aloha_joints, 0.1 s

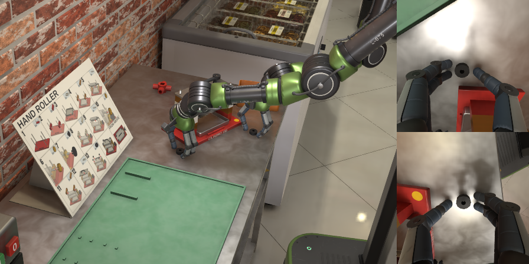R joints -35 0 89 -37 -70 -113, 456 -36 860, 0 0 -100, -90 43 0, 39, tips 0 -29 145, 12 28 146, -12 28 147. L joints -4 31 45 32 -46 127, 686 135 859, 1 0 -100, 76 -65 0, 38, tips 0 28 145, 12 -27 146, -12 -28 146. Torso joints 762. Base. Camera 533 1581 1859, 6 -84 -54, -99 -11 7
[-0.073, 0.544, 0.782, 0.557, -0.806, 2.221, 0.30, 0.000, 0.028, 0.145, 0.012, -0.027, 0.146, -0.012, -0.028, 0.146, -0.609, -0.008, 1.558, -0.638, -1.225, -1.966, 0.31, 0.000, -0.029, 0.145, 0.012, 0.028, 0.146, -0.012, 0.028, 0.147, 0.762, 0.000, 0.000, 0.000]

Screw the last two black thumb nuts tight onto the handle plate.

[-0.073, 0.545, 0.777, 0.559, -0.802, 2.217, 0.23, 0.000, 0.021, 0.145, 0.012, -0.019, 0.146, -0.012, -0.021, 0.146, -0.606, -0.007, 1.553, -0.637, -1.223, -1.967, 0.22, 0.000, -0.021, 0.145, 0.012, 0.020, 0.146, -0.012, 0.019, 0.147, 0.762, 0.000, 0.000, 0.000]
